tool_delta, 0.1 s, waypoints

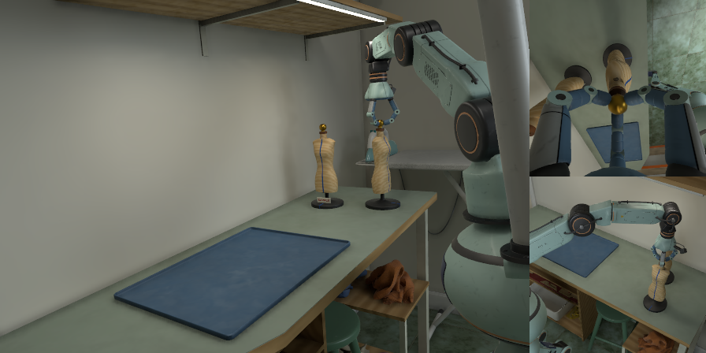R 395 128 1443, 0 100 -1, 23 -1 -97, 21, tips 0 -19 132, 16 9 132, -16 9 132. Base. Camera 419, -2 19 98, 100 9 0

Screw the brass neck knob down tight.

R500500500500500499486t500503498i495498497m505496497 B500500500
